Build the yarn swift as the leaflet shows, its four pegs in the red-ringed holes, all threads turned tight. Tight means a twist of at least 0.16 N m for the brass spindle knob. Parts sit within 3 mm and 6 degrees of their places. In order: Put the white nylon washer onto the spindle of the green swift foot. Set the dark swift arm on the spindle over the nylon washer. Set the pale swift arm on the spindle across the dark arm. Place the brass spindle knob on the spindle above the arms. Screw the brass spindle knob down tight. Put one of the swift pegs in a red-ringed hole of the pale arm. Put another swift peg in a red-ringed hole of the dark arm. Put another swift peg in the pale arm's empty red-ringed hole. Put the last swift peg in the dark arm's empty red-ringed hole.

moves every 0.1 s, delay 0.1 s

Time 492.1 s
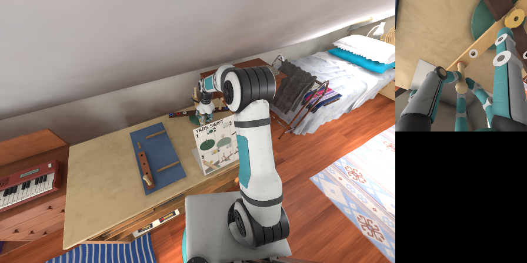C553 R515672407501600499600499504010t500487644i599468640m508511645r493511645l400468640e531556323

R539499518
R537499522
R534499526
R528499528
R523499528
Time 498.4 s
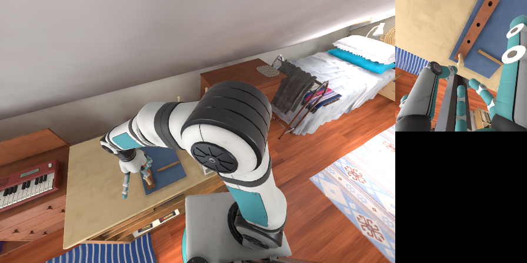C553 R434666315501600500600499502036t500474647i613464629m515520646r485521647l388463630e506541281

R502512500
hold
hold
hold
R500509499
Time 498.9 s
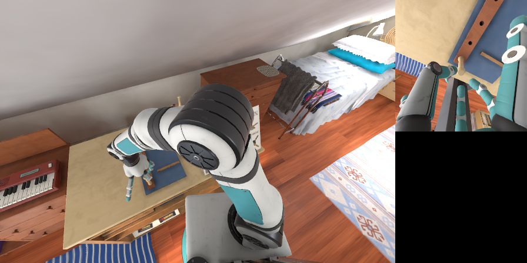C553 R434671315500600500600500502036t500474647i613464629m515520646r485521647l388463630e505542281

R499519499
R500524500
R501522500
R501518500
R501512499
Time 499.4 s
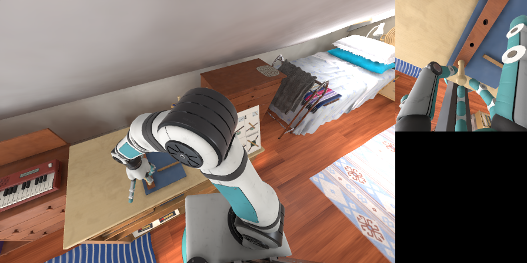C553 R434681315500600500600500502036t500474647i613464629m515520646r485521647l388463630e499546284

R501506499
hold
hold
hold
Rt500503500m498498501r502497500
Rt500507500m496496501r504494500
